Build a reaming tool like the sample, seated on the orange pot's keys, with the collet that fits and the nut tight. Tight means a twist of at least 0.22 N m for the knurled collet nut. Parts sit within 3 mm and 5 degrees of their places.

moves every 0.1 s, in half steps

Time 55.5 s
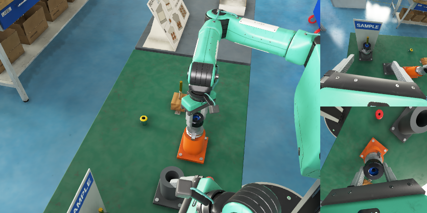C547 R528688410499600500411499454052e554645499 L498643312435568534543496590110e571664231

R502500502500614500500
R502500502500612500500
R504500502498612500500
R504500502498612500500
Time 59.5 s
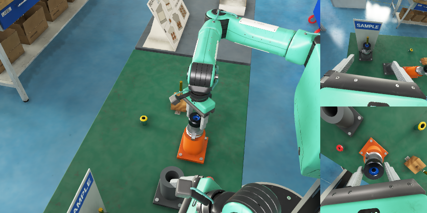C547 R528689410500600500433500575062e554645499 L498643312435568534543496590110e571664231

R502498500500388500500
R504498500500386500500
R504498500500388500500
R504498502500388500500
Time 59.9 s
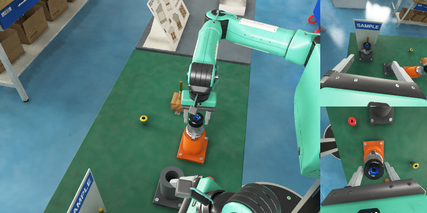C547 R528689410500600500400500502062e553646499 L498643312435568534543496590110e571664231

R502498502500388500500
R502498502500388500500
R502500500500386500500
R504500500500386500500e501498504
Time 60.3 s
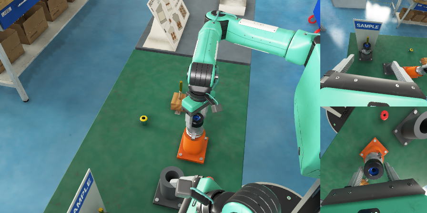C547 R528689410500600501431500428062e553646498 L498643312435568534543496590110e571664231

R504498502500388500500
R502498502500388500500
R502498502500388500500
R502498502500386500500
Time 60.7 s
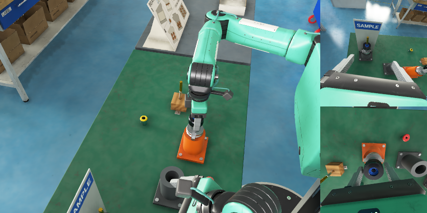C547 R528689410500600500506500400062e554646499 L498643312435568534543496590110e571664231

R504498502500388500500
R504500502500388500500
R502498502500410500500
R502498500500452500500
